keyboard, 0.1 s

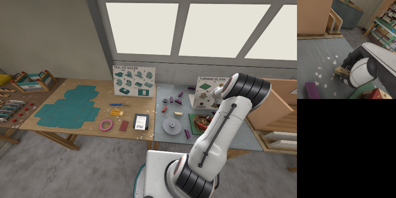R 622 759 393, 15 99 1, 52 -7 -85, 18, tips 21 46 176, 33 84 178, 9 86 178, -15 61 79, -32 59 72. Base. Camera 799, 0 76 65, 100 0 0

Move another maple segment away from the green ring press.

> f4 x15
